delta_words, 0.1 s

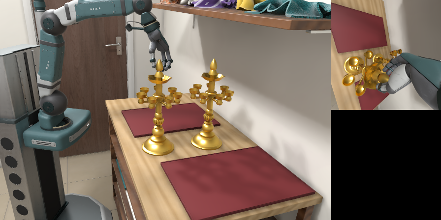R -18 255 1053, -1 86 -51, 70 37 61, 39, tips 15 20 125, 21 74 125, 4 74 125. Base. Camera 619, 1 39 92, 100 -3 0

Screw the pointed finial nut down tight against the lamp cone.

R left 1 tipnear 9 ccw 25 tipleft 7t500500500i500500500m500499500 B500500500
